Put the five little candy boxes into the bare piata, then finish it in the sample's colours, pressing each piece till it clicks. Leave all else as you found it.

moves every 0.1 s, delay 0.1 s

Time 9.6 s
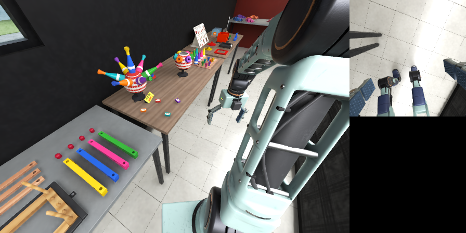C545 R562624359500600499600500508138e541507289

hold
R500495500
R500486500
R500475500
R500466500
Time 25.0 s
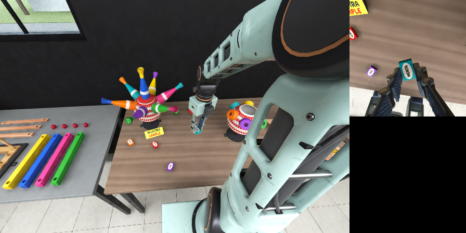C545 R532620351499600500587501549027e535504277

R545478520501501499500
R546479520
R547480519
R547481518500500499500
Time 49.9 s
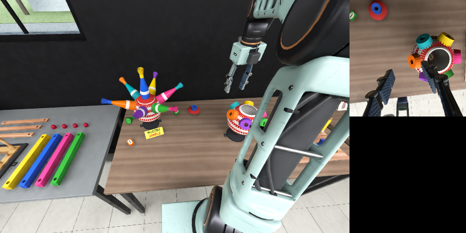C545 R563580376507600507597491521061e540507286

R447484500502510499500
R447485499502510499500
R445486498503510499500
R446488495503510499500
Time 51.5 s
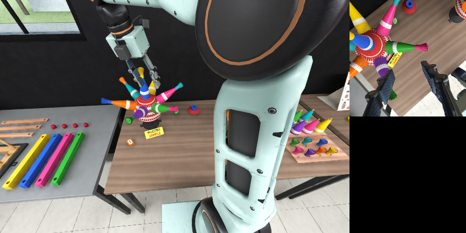C545 R470568359522596519591486461061e517507285

R451512480504508500500e480509514
R451515479504508500500
R452519479503508500500
R455525481503508500500
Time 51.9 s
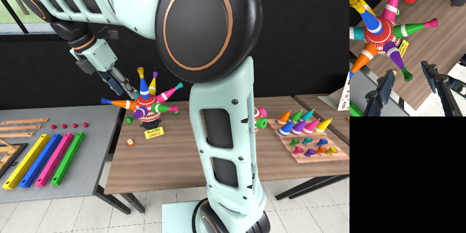C545 R445575349526594521584488448061e506512291

R457531484504507501500
R462536488504507501500
R467541490503507501500
R472545494503506501500
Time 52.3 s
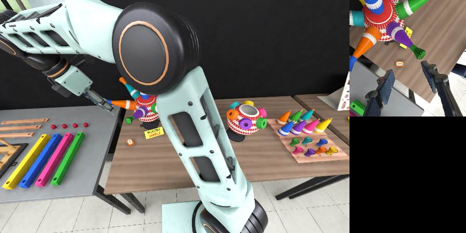C545 R431590344528593523579491439061e492519295

R478549497503506500500
R484552501504506500500
R489553504504505501500e484518511
R494554506503505501500
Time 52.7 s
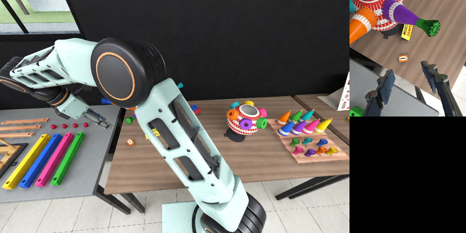C545 R423615345531591526572495431061e482528299

R499553509502505501500
R504553510503505501500
R508553512503504501500
R510550513502503501500
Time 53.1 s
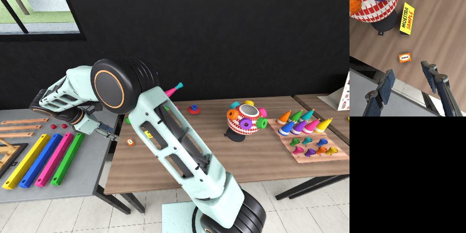C545 R424636349533590527568498426061e476536304

R511545512502503501500
R510536510502503501500e496513511
R507523507
R505511504
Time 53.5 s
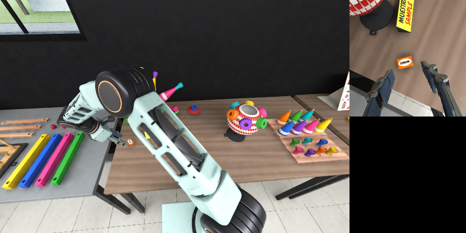C545 R429652353533590528564500424061e474542308

R501502501500500500500
hold
hold
R500507503
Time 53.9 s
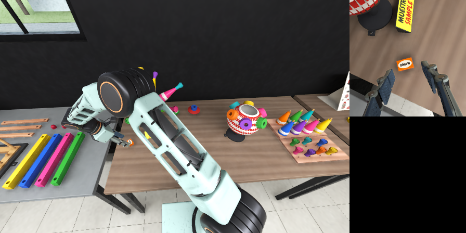C545 R429653354533590528564500424061e474542308

R500513506
R501517507
R503517507
R504515506
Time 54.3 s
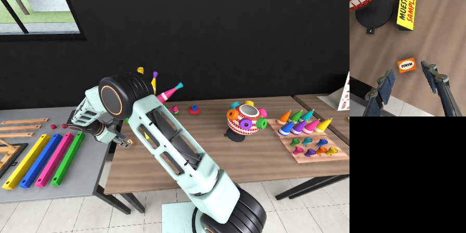C545 R430660357533590528564500423061e473546311

R503511504500500500477
R502506502
R501503501
hold
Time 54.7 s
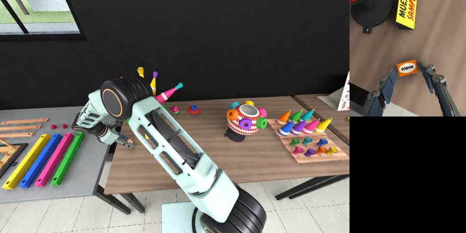C545 R430663358534590528564500423041e472548311

hold
hold
hold
R500500500501500500497
hold
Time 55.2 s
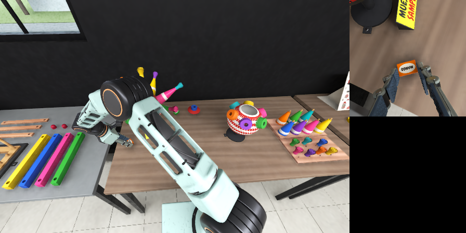C545 R430663358533590528564500423040e472548311

hold
R497490497499500501500
R493478493
R489466489499500502500
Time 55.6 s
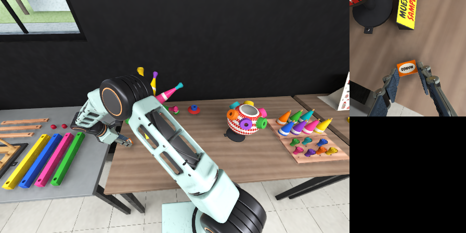C545 R429656356532591528564500423040e473545310

R485457486498500502500
R486452484497500502500e511481492
R488450483497500502500
R493450484498500502500
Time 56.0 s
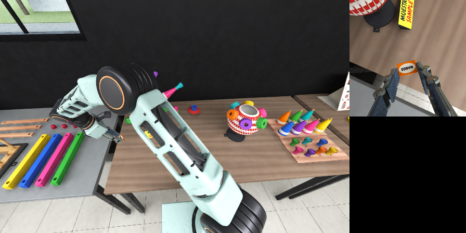C545 R423635349529593524565500424040e477536305

R495448483498500503500
R499448483497500503500
R503449484497501502500
R508451485498501501500
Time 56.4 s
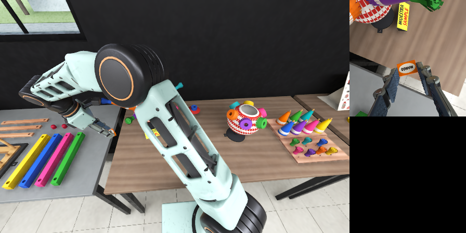C545 R423615342525594522564501424040e485526299

R512451486498500502500e522479489
R518451489498500502500
R524452493498500501500
R529456497498500501500
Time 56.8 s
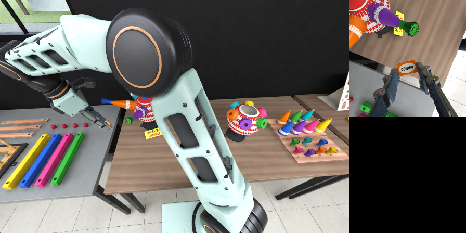C545 R430594337522596519565501424040e496516293

R533459503498500502500
R537463511498500502500
R539467518498500501500
R538472525498500501500
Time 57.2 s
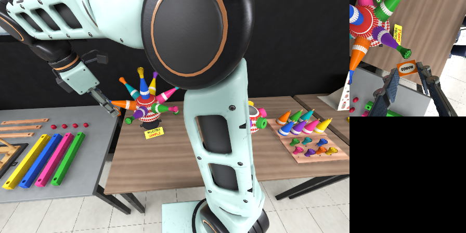C545 R446577341518597517565501424040e509509286

R538476530498501501500
R539482533498501501500
R539487534499500501500
R540491534499500501500
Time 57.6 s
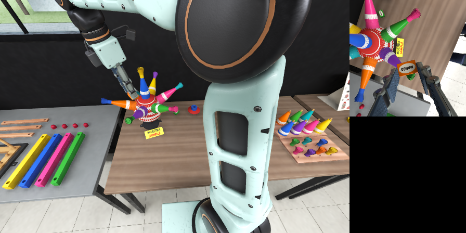C545 R465568357516598514564500424040e516507286

R541493533499500501500
R544497532499500501500
R546500530499500501500
R546502527
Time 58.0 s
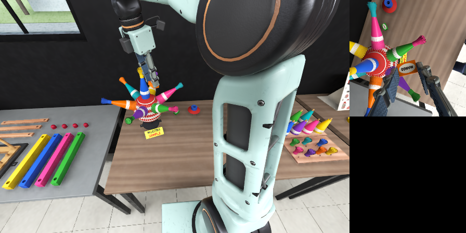C545 R482567369513598511564500424040e521507288

R548504525500500501500
R550506520499500501500
R551507516499500501500
R551509513499500501500
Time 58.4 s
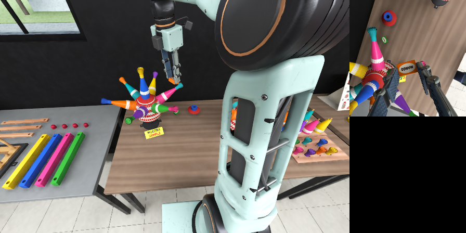C545 R507570378511599509565500424040e526507289

R551510509499500501500
R553511507499500501500
R553512504499500501500
R553513502499500501500
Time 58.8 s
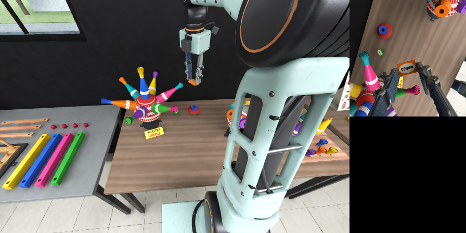C545 R527575381509599508565500424040e532507289

R552513501499501501500
R553514499499501501500
R552515498499500501500
R553516496498500501500e517503505
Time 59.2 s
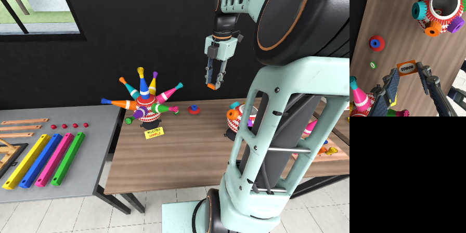C545 R550581380506600506564500423040e537507289

R552516496498500501500
R551516495499500501500
R549517494499500502500
R551519493498500502500
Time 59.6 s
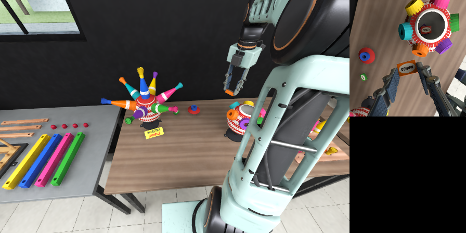C545 R576589378503600503564501423040e545509293

R551520494
R547521493499500501500
R541521492499500501500
R531520494499500501500
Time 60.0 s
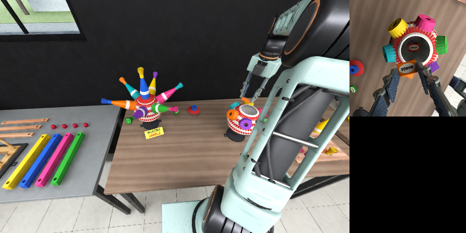C545 R593597375500600501564501424040e553513297

R518516497499500500500
R507509498
hold
hold
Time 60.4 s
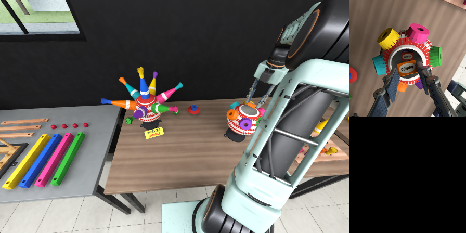C545 R598602374500600500565500424040e556515299

hold
R499510501
R498520501
R499527501
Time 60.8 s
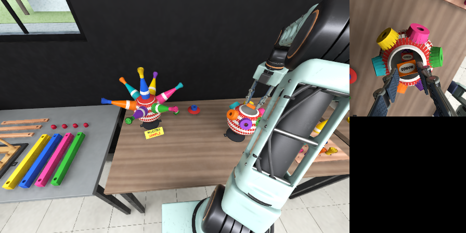C545 R598606374500600500564500424040e556515300

R499527501
R499525500
R500520500500500500504
R500510500
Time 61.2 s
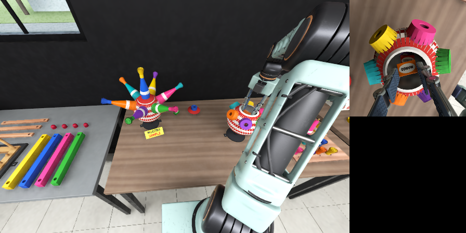C545 R598618374500600500564500424043e557517302

hold
hold
hold
hold
R500489500
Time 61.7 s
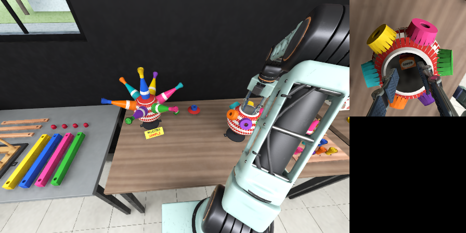C545 R598618374500600500564500424044e557517302

R499478500501498501517
R495470502501495502500
R490470504502491502500
R480475508503487503500
